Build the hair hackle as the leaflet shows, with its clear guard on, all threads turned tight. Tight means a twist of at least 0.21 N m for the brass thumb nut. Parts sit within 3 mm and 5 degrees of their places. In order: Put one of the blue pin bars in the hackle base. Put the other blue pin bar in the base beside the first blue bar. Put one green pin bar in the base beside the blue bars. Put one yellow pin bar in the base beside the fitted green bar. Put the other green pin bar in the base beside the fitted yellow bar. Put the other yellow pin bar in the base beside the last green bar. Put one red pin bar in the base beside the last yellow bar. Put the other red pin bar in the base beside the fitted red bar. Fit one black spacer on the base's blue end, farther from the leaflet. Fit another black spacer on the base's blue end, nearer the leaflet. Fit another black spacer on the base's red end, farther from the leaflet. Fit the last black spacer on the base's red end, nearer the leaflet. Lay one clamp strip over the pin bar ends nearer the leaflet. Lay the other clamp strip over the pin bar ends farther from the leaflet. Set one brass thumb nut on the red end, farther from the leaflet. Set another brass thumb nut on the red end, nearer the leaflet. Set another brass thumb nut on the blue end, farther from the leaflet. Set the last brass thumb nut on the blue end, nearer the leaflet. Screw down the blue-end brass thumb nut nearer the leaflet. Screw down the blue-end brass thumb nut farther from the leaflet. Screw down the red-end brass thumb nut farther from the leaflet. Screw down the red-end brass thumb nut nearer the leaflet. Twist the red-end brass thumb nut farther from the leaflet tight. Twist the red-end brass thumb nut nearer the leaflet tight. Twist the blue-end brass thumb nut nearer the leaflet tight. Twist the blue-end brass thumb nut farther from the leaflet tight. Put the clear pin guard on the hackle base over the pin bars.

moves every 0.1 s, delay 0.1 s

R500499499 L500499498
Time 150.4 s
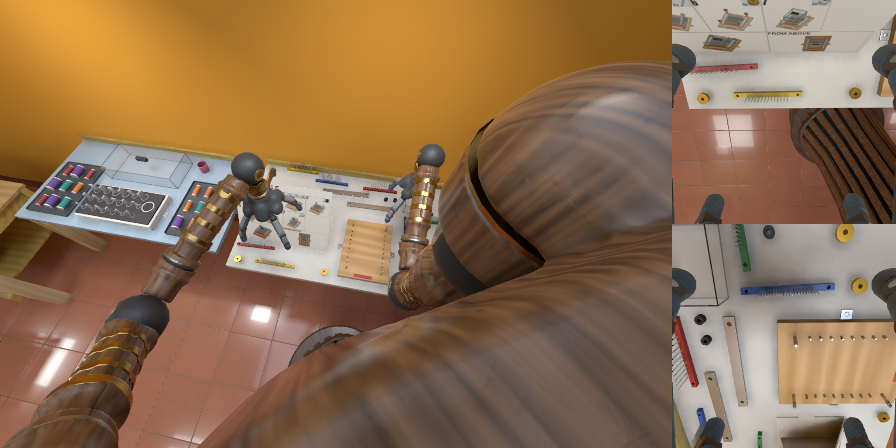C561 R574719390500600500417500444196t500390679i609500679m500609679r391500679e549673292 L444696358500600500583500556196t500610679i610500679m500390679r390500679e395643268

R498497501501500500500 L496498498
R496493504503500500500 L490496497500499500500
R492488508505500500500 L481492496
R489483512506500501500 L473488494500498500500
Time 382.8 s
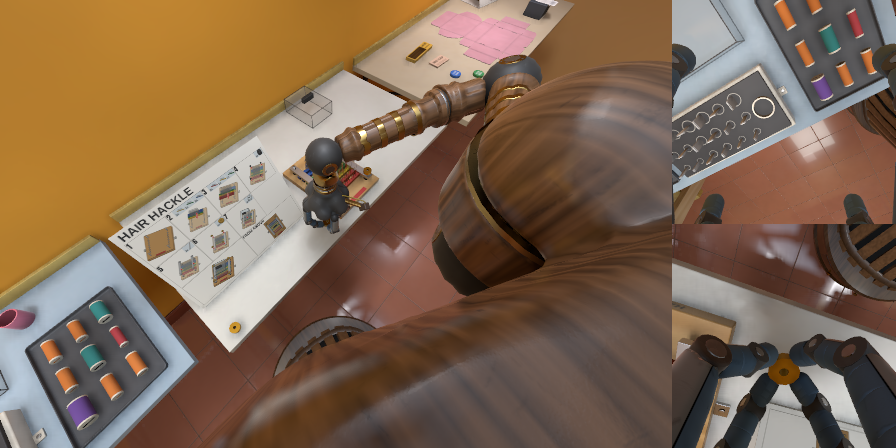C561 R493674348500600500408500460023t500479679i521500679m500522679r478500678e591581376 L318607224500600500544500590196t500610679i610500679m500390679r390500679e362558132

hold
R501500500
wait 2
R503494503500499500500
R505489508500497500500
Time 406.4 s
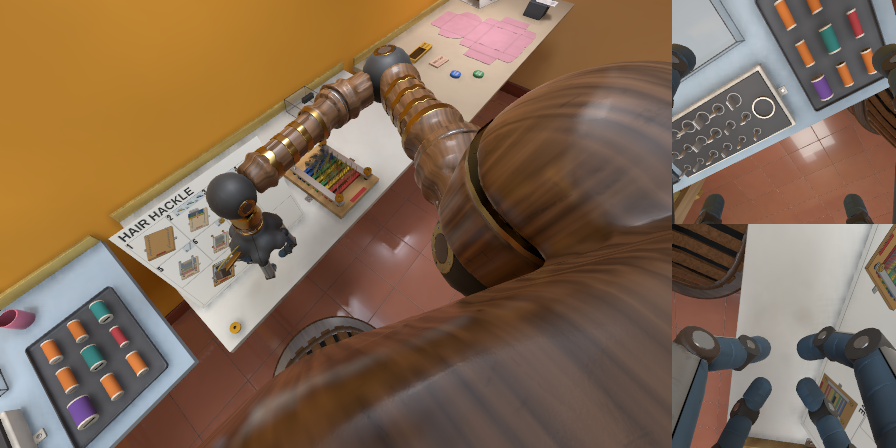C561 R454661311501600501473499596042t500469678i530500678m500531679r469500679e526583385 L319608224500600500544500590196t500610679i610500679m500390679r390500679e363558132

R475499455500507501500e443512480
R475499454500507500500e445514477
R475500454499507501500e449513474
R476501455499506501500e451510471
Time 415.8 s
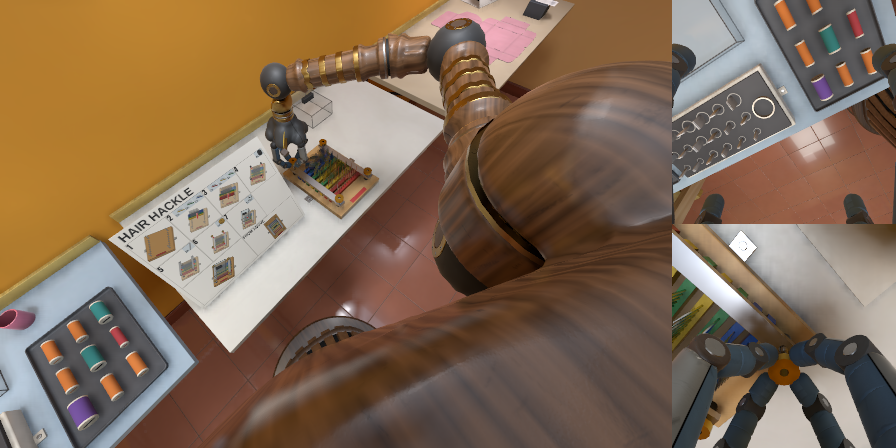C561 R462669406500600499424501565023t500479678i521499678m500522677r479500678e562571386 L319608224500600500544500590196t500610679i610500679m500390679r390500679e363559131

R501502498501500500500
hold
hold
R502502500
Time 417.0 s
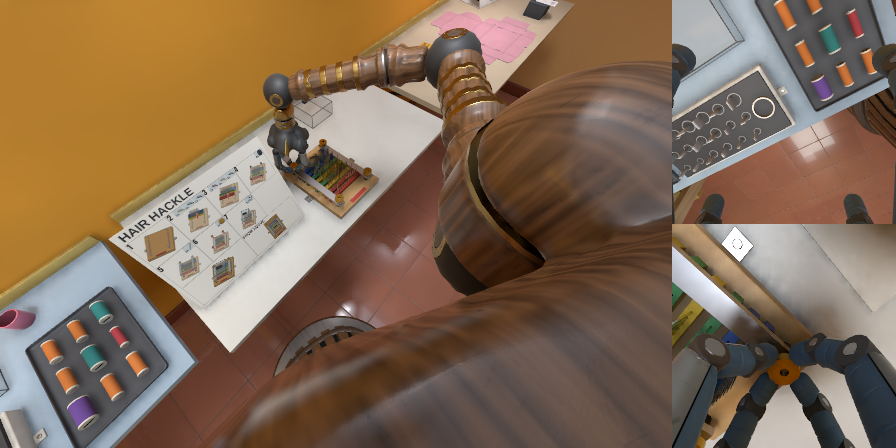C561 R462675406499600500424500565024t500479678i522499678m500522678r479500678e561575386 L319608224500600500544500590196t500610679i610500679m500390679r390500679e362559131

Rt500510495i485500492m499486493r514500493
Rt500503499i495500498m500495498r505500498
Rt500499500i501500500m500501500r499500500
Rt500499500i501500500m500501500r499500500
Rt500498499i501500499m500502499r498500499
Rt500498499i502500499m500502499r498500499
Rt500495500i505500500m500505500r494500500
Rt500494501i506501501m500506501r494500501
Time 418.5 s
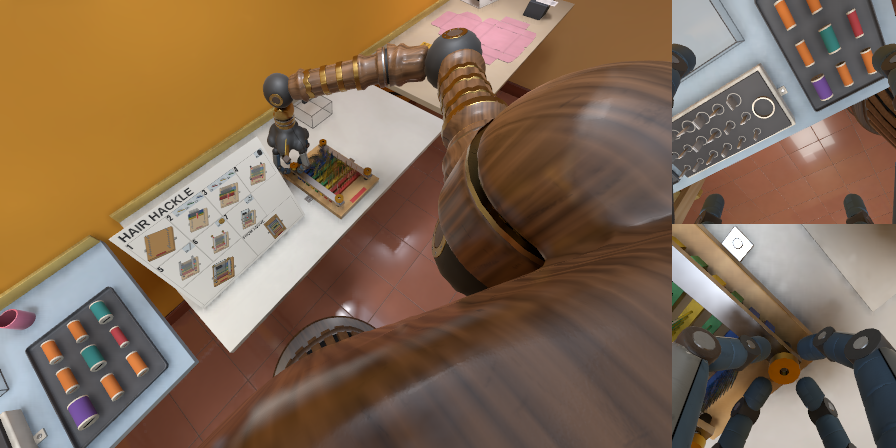C561 R462674406499600500424499565041t500470679i530500679m500530678r470500679e561574386 L319608224500600500544500590196t500610679i610500679m500390679r390500679e362559131

R501493499
R501487499
R502485500e500490501
R502487500
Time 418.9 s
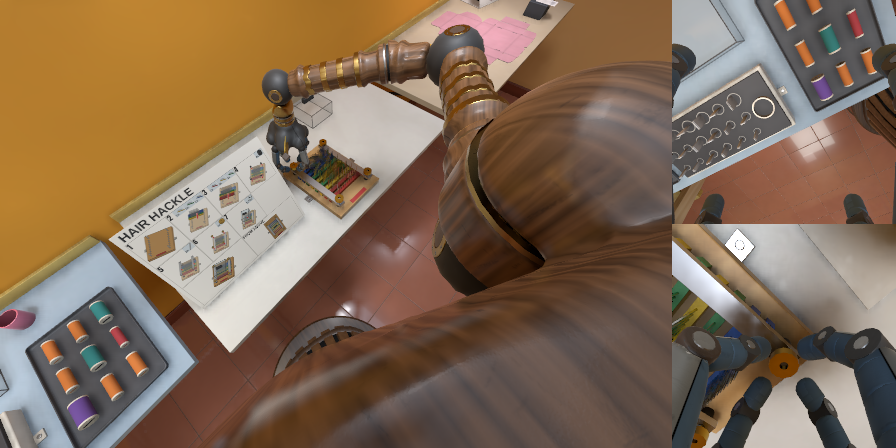C561 R462671406499600500424499565041t500470679i531500679m500531678r470500679e562573386 L319608224500600500544500590196t500610679i610500679m500390679r390500679e362559131

R501492500
hold
hold
hold
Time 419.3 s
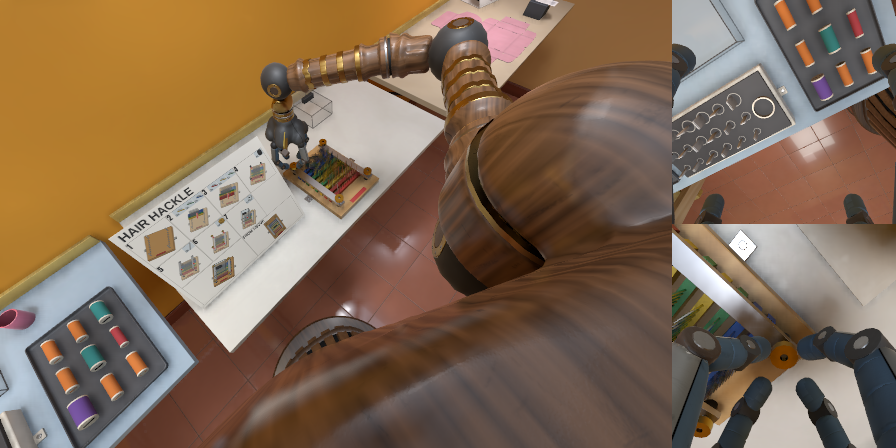C561 R462668406499600500424499565041t500470679i531500679m500531678r470500679e562570386 L319607224500600500544500590196t500610679i610500679m500390679r390500679e362559131

Rt500496502i506500502m500504502r493500502
Rt500477507i529500508m500523507r466500508
Rt500449507i575500502m500551507r422500501
Rt500440502i596500485m500567500r401500482
Rt500447495i586500471m500558494r426500478
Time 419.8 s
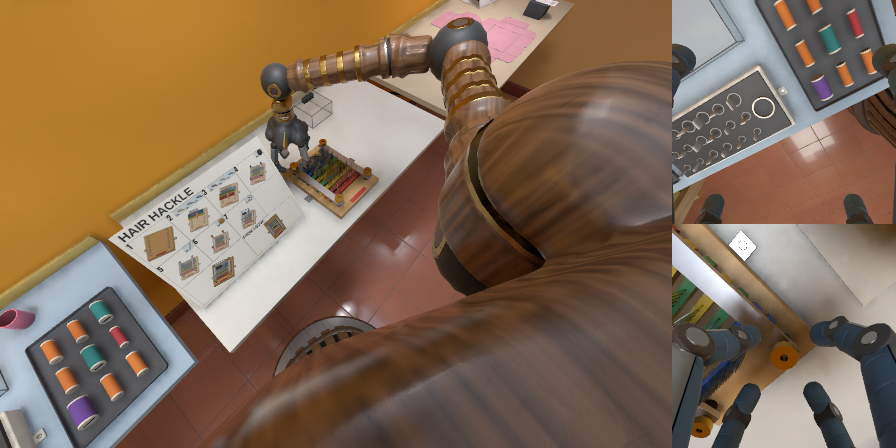C561 R462668406499600500424499565086t500447686i559500687m500552685r438500687e562570386 L319607224500600500544500590196t500610679i610500679m500390679r390500679e362559131

Rt500467492
Rt500483494r484500489
Rt500493497i508500494r489500492
Rr491500493
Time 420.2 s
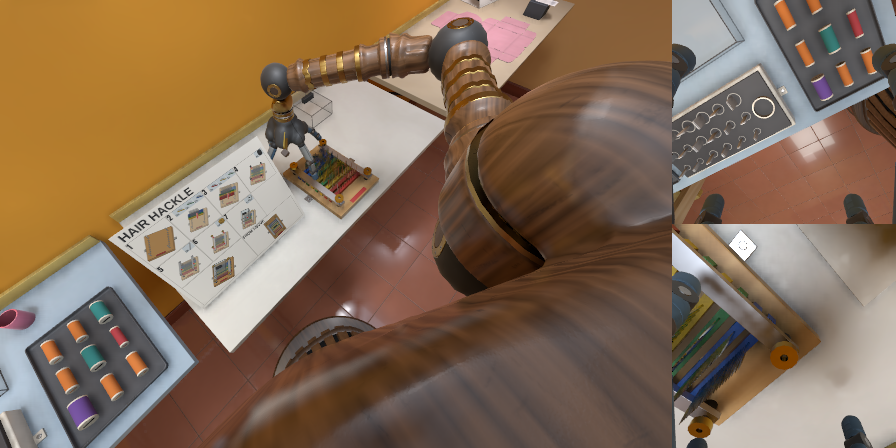C561 R462668406499600500424499565196t500392680i643500660m500608680r364500665e562570386 L319607224500600500544500590196t500610679i610500679m500390679r390500679e362559131

Rr493500495
R501499501501501500500
R500498503501503501500
R500497507501506502500
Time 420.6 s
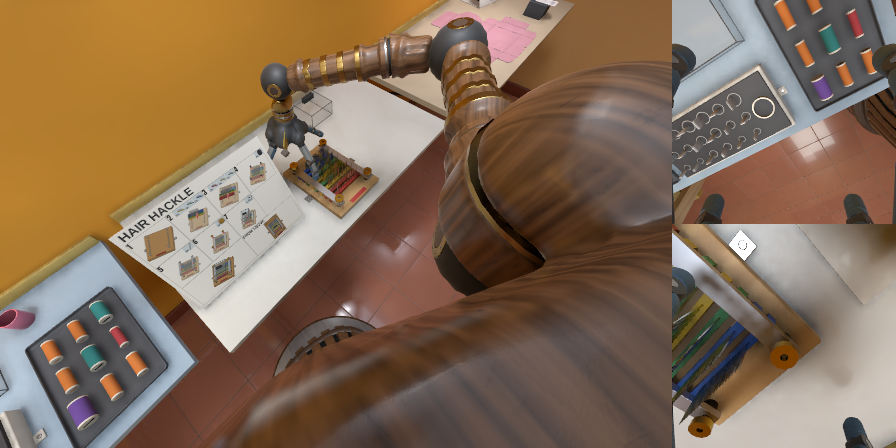C561 R462668406500600501425499566196t500390679i646500657m500609679r354500658e562570386 L319607224500600500544500590196t500610679i610500679m500390679r390500679e362559131

R500496511503510503500
R499495514504512504500
R497494516504514504500
R497493518505515504500e500498500
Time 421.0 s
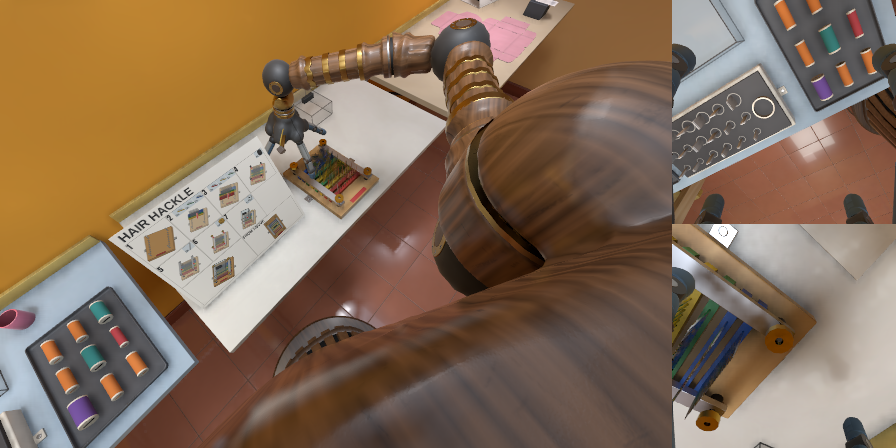C561 R461667411496600505435494575196t500390679i646500657m500609679r354500657e564571386 L319607224500600500544500590196t500610679i610500679m500390679r390500679e362559131

R497493518506516504500e497495501
R497493517506516503500
R495494516506515503500
R494495513506514503500
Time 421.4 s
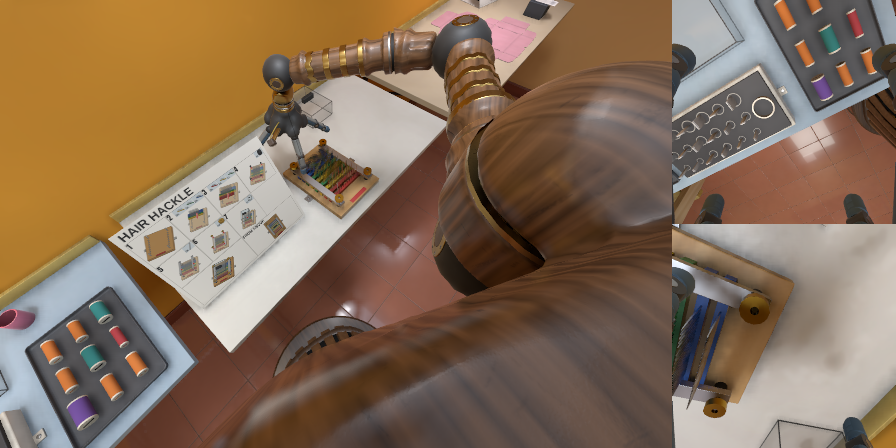C561 R459664419493599514456484588196t500390679i646500657m500609679r354500657e563569386 L319607224500600500544500590196t500610679i610500679m500390679r390500679e362559131

R493497507505512502500
R493497503503509501500
R495498502502506501500
R498499501502504500500
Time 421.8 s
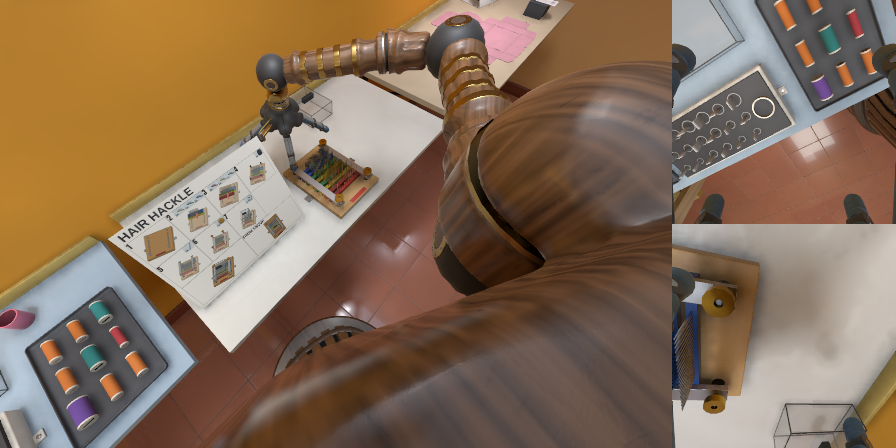C561 R456662423494597522473477594196t500390679i646500657m500609679r354500657e560570387 L319607224500600500544500590196t500610679i610500679m500390679r390500679e362558131

R501499500501501500500
hold
hold
hold
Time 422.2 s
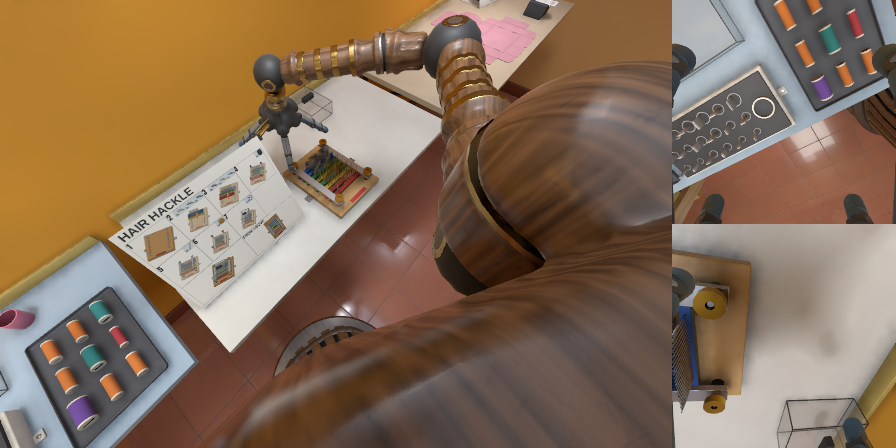C561 R455662424494597524476476594196t500390679i646500657m500609679r354500657e559570387 L319607224500600500544500590196t500610679i610500679m500390679r390500679e363558131

R501506499
R501512499e496505500
R501514501
R500512503
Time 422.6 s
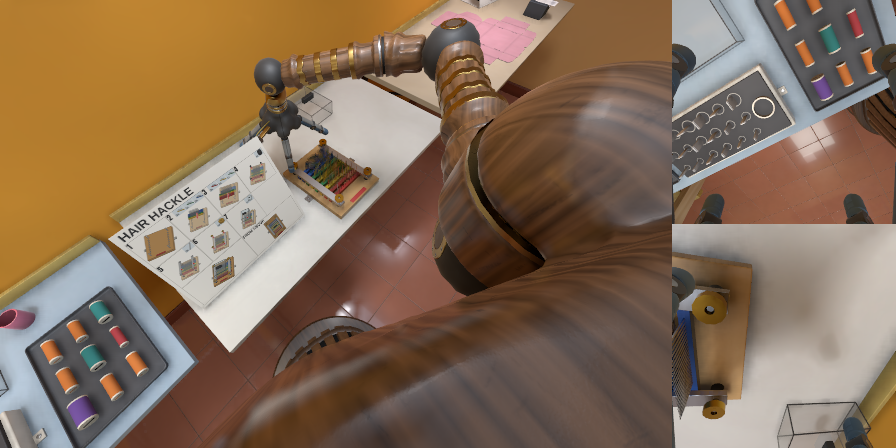C561 R455665424494597523476476594196t500390679i646500657m500609679r354500657e559571387 L319608224500600500544500590196t500610679i610500679m500390679r390500679e363559131

R497508507
R492502512
R493499514
R496499514t500503501
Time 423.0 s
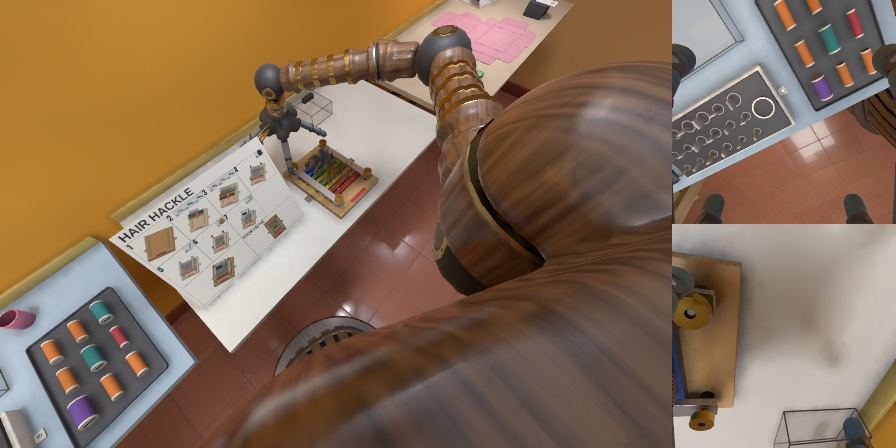C561 R453669427494597523476476594196t500388678i646500657m500609679r354500657e555574387 L319608224500600500544500590196t500610679i610500679m500390679r390500679e362559131

R500499514t500505502e492499501
R504499515t500507503
R509499514t500508503
R512499511t500507503
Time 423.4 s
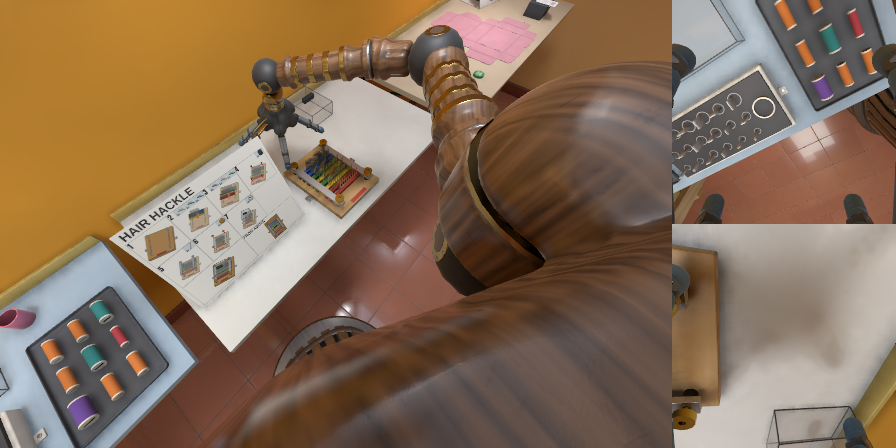C561 R451669433494597523478476595196t500387678i646500657m500609679r354500657e553574387 L319608224500600500544500590196t500610679i610500679m500390679r390500679e363559131

R511499507
hold
Rt500499499
Rt500498499
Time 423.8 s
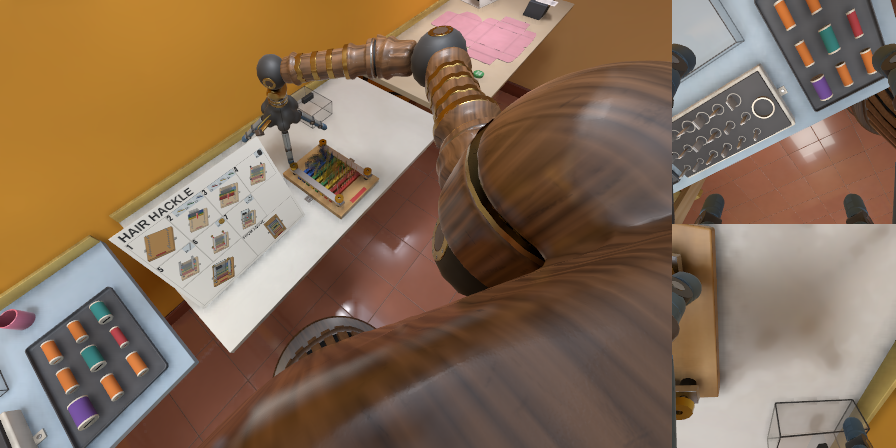C561 R454668436494597523478476595195t500395681i646500657m500609679r354500657e554574387 L319607224500600500544500590196t500610679i610500679m500390679r390500679e363559131

Rt500496498
Rt500495498
R506500502t500495498
R514500507t500494498
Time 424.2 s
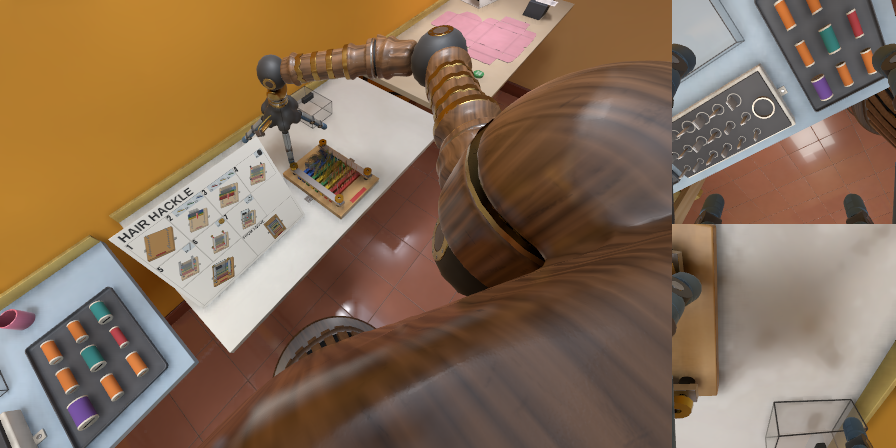C561 R454668436494597524476476594195t500395680i646500657m500609679r354500657e554574387 L319608224500600500544500590196t500610679i610500679m500390679r390500679e363559131

R520500504t500494498
R522499493t500497499e518497498
R516499484t500500501e516495498
R504499480t500501501
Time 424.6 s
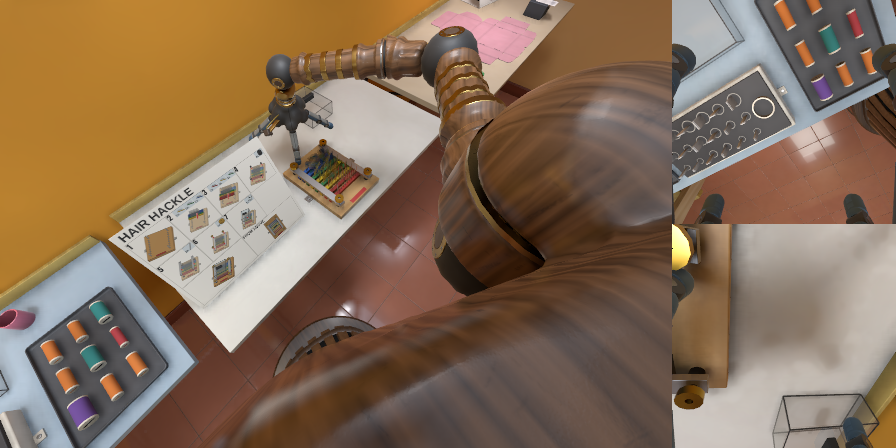C561 R461669436494597524476476594196t500389678i646500657m500609679r354500657e561573386 L319607224500600500544500590196t500610679i610500679m500390679r390500679e363559131

R494500481t500502501
R489500486t500501500
R485500490
R482499495
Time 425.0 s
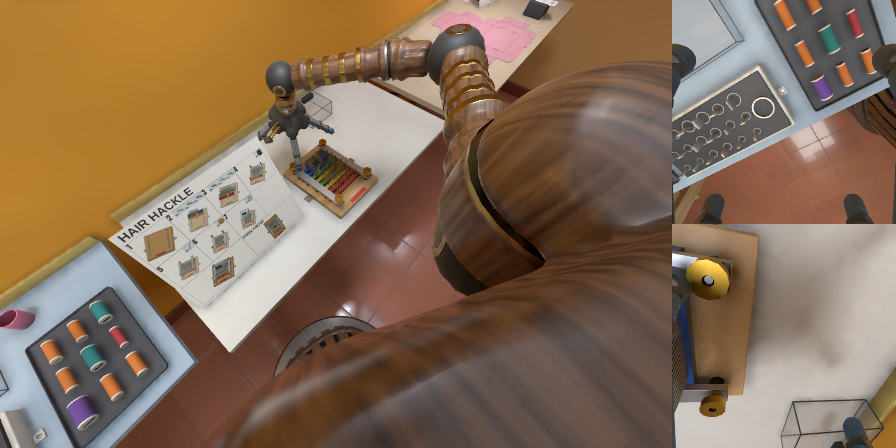C561 R460669429494597524475476594196t500388678i646500657m500609679r354500657e561573386 L319607224500600500544500590196t500610679i610500679m500390679r390500679e362559131

R483499501t500505502e482501502
R486499508t500507502e482500502
R491499514t500509503e487501501
R497499517t500510503
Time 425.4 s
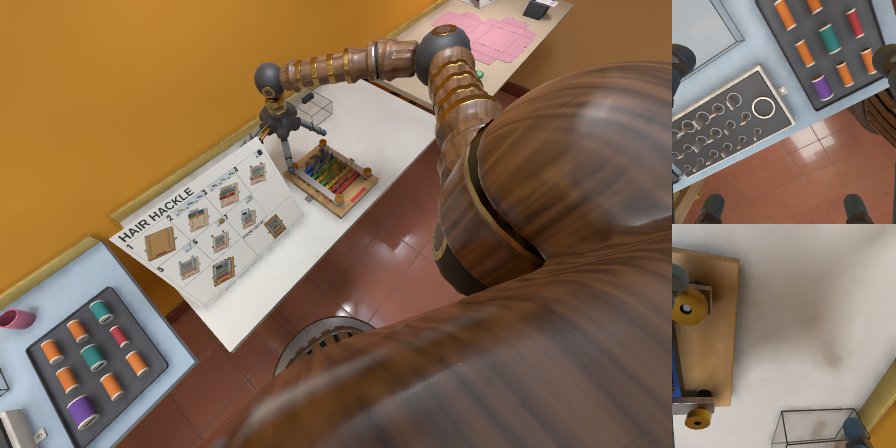C561 R453669428494597523476476594196t500384677i646500657m500609679r354500657e555573387 L319608224500600500544500590196t500610679i610500679m500390679r390500679e362559132

R504498518t500511504
R510498516t500510503
R515499513t500505502
R520500513t500501501
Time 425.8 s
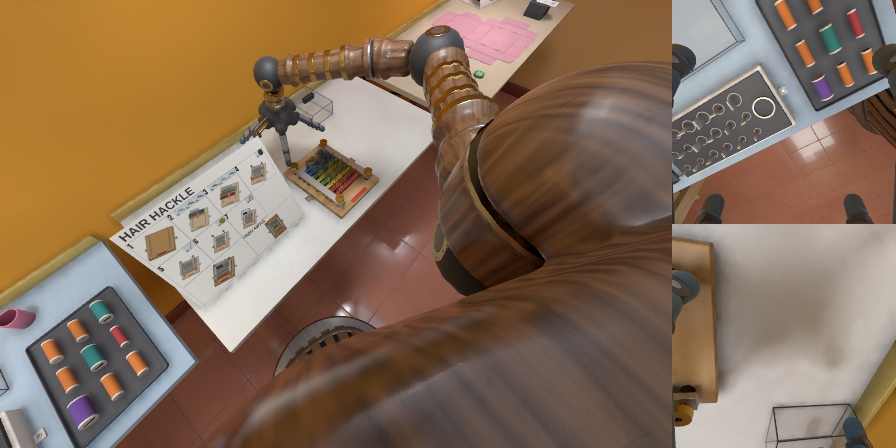C561 R452668434494597523478476595195t500395680i646500657m500609679r354500657e554574387 L319608224500600500544500590196t500610679i610500679m500390679r390500679e363558131

R521500506t500496499e512499499
R521499493t500494498e518495498
R515499484
R504499480
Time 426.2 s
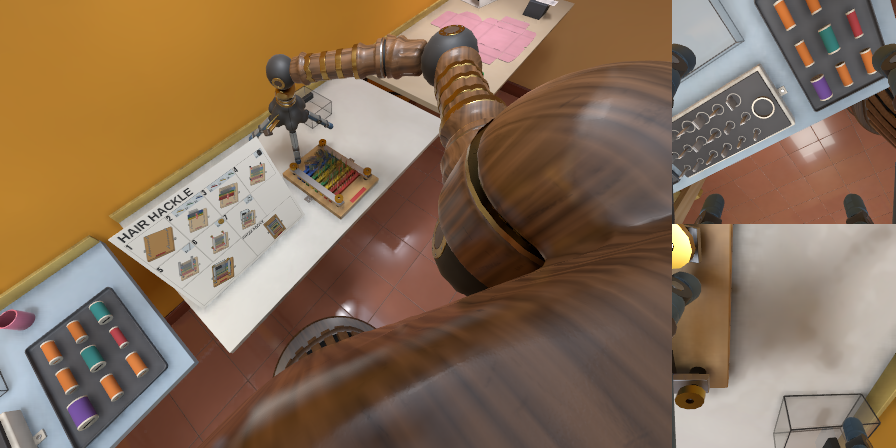C561 R461669436494597524476476594196t500393680i646500657m500609679r354500657e561573386 L319607224500600500544500590196t500610679i610500679m500390679r390500679e362559131

R494500482
R489500486
R485500489t500499500
R482499494
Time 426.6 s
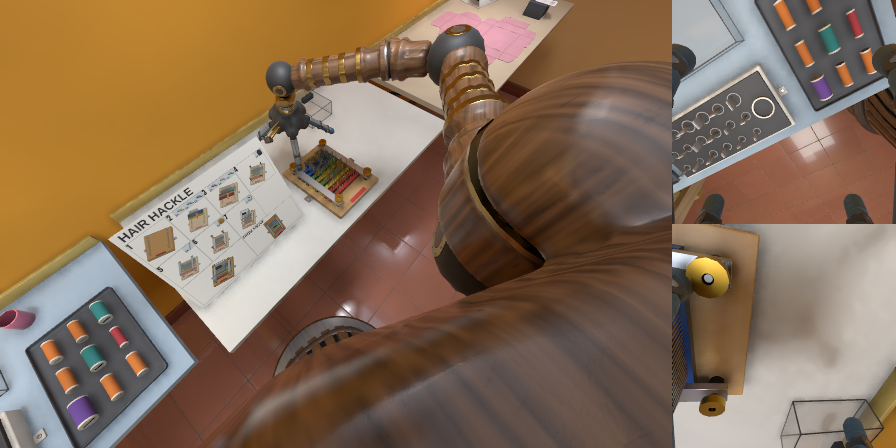C561 R460669429494597524475476594196t500389678i646500657m500609679r354500657e561573386 L319607224500600500544500590196t500610679i610500679m500390679r390500679e362559131

R483499501t500504502e482501502
R485499508t500507503e482500502
R491499514t500508503e487501501
R497499517t500510504e489502501
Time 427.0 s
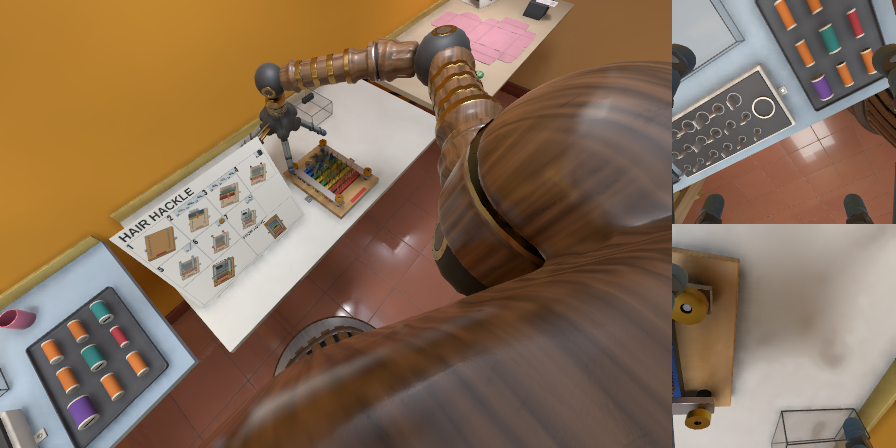C561 R453669428494597523475476594196t500384677i646500657m500609679r354500657e555574387 L319608224500600500544500590196t500610679i610500679m500390679r390500679e362559132

R504499518t500511504
R510499516t500511503
R516499514
R520500513t500501500
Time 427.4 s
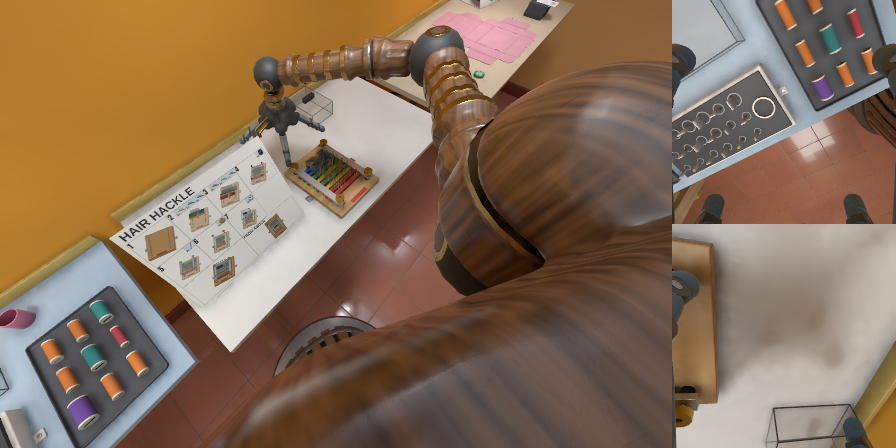C561 R452669434494597523478476595195t500395680i646500657m500609679r354500657e554574387 L319608224500600500544500590196t500610679i610500679m500390679r390500679e363558131

R520499505t500496499
R520499493t500494499e517497498
R515499484e515497498
R504499480t500497499e506499499
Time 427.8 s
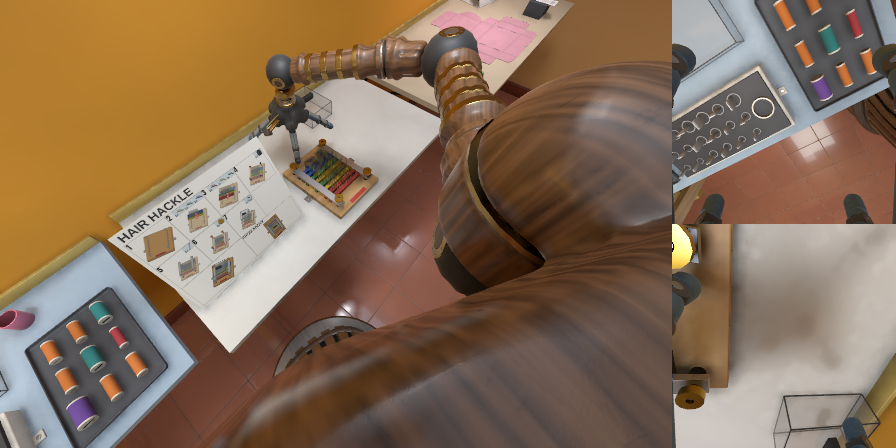C561 R460669436494597524476476594196t500393680i646500657m500609679r354500657e561574386 L319607224500600500544500590196t500610679i610500679m500390679r390500679e362559131

R495500482e495500501
R489500486e488501502
R485500489e486501502
R482499495
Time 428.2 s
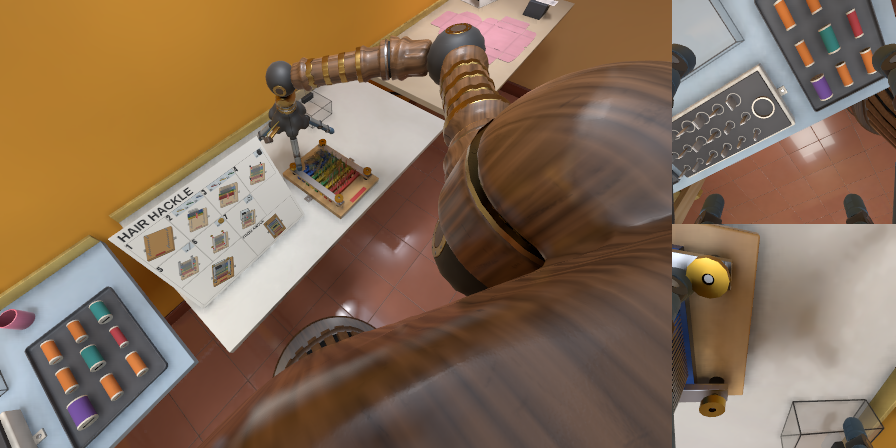C561 R460669429495597524475476594196t500389678i646500657m500609679r354500657e561573386 L319607224500600500544500590196t500610679i610500679m500390679r390500679e362559131

R483499502t500504501
R485499507t500507502
R491499513t500508503
R497499517t500510504
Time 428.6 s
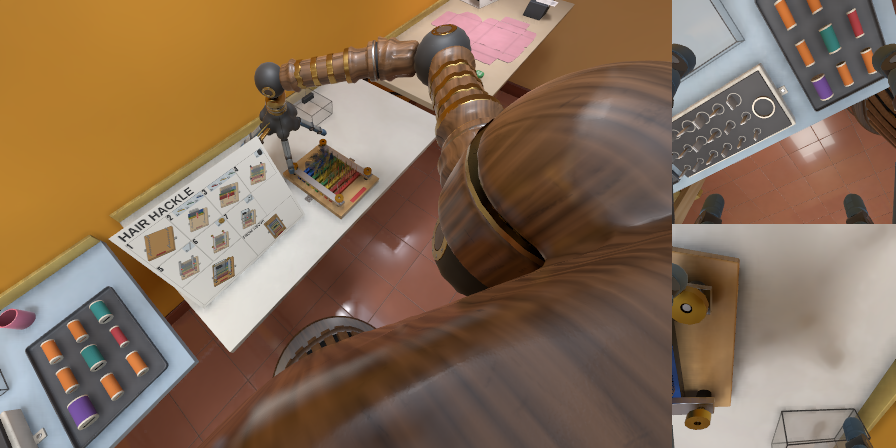C561 R453669428494597523475476594196t500384676i646500657m500609679r354500657e555574387 L319608224500600500544500590196t500610679i610500679m500390679r390500679e362559132

R504499518t500510504
R510499517t500510504
R516500514t500506502
R520500513t500502501e510499499
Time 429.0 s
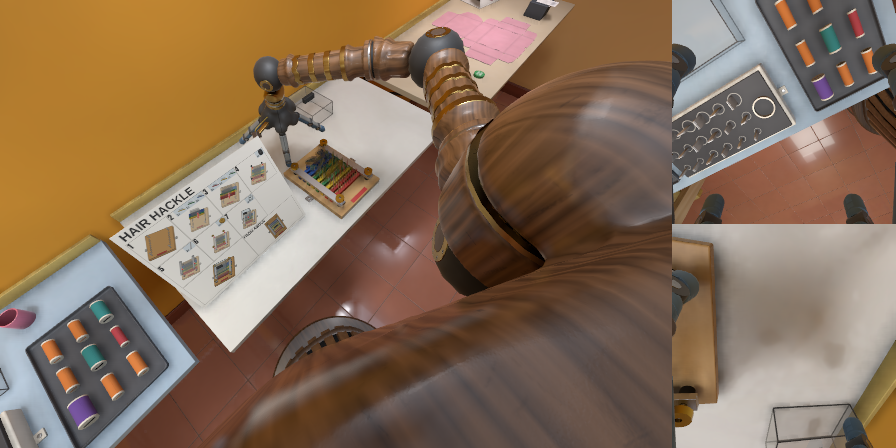C561 R452669434494597523478476595196t500394680i646500657m500609679r354500657e554575387 L319608224500600500544500590196t500610679i610500679m500390679r390500679e363558131

R520499505t500497499e513495499
R520499492t500495498
R515499484t500495498
R504499481
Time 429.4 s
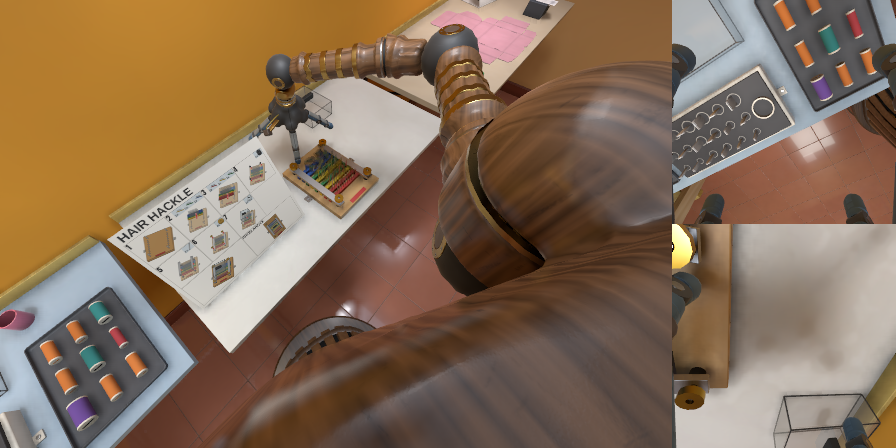C561 R460669436494597524476476594196t500393680i646500657m500609679r354500657e560573386 L319607224500600500544500590196t500610679i610500679m500390679r390500679e362558131

R495500482
R489500485t500499500
R484500489e486499502
R482499495
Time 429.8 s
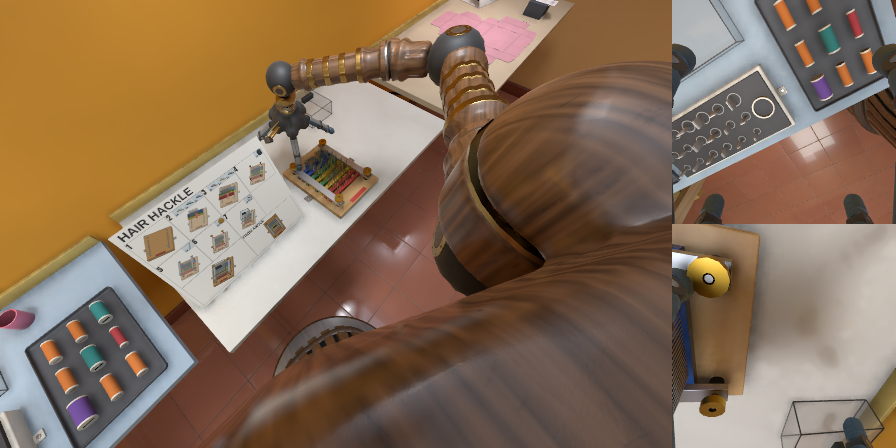C561 R460669429494597524475476594196t500389678i646500657m500609679r354500657e561573386 L319607224500600500544500590196t500610679i610500679m500390679r390500679e362558131

R484499502
R485499508t500506502
R491499514t500508503
R497499517t500510504
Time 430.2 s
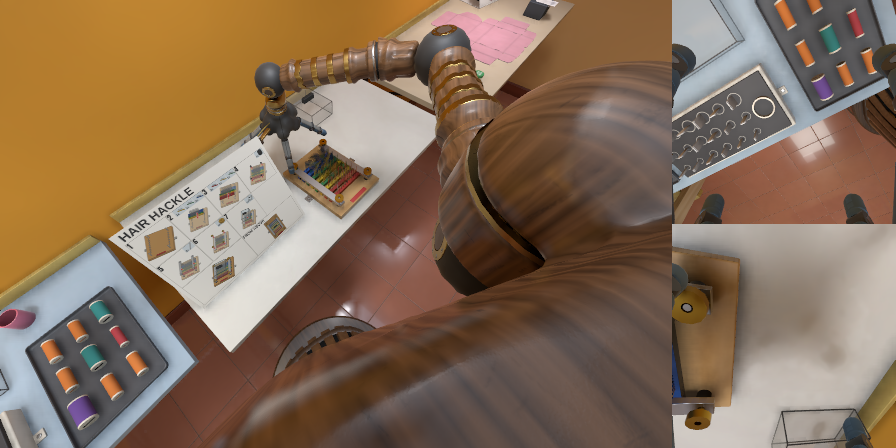C561 R453669428494597523475476594196t500384676i646500657m500609679r354500657e555574387 L319608224500600500544500590196t500610679i610500679m500390679r390500679e362559132

R504499517t500511504
R510499516t500511504
R511500511
R508500505t500501500
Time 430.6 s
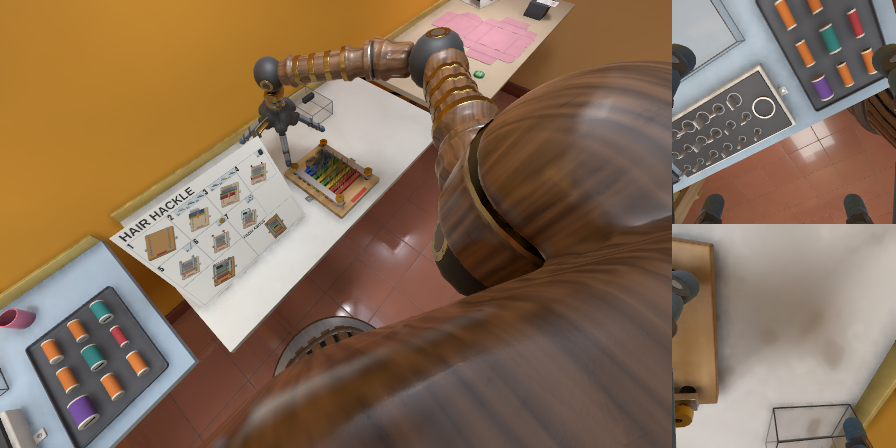C561 R452669434494597523478476595195t500395680i646500657m500609679r354500657e554575387 L319608224500600500544500590196t500610679i610500679m500390679r390500679e363558131

Rt500496499
Rt500495498
Rt500494498
Rt500494498
